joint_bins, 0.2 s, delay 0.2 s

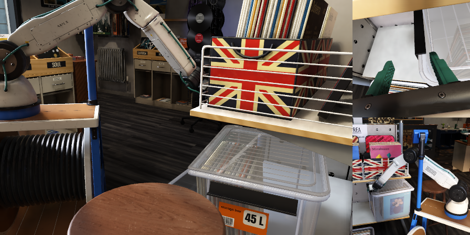R joints -96 54 85 72 -25 -44, 240 813 409, 33 72 -61, 87 -48 -10, 63. Camera 1333 303 726, -93 22 -28, 22 97 2

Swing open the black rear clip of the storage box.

128 139 115 137 121 118 146
